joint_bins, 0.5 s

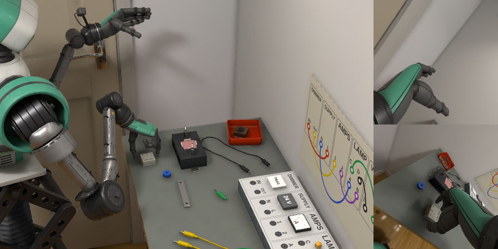R joints 27 28 -49 126 -2 -110 58, 403 -113 31, -5 -17 -98, 97 -24 -1, 38, tips 15 10 125, 15 83 125, 6 44 74, -10 41 66, -22 39 59. L joints 14 -10 -7 138 -2 -52 67, 522 112 362, 74 -67 -8, -66 -70 -27, 96, tips 15 12 123, 21 -106 124, 4 -106 125, -13 -107 122, -28 -104 102. Torso joints 283. Camera -300 -1540 1242, 42 70 -57, 86 -51 0

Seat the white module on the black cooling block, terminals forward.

126 129 127 126 126 132 129 67 128 136 128 128 119 128 128 128 128 128 128 128 128 128 128 128 128 128 128 128 128 128 255 128 128 128 128 128 128 128 128 128 128 128 128 128 128 128 128
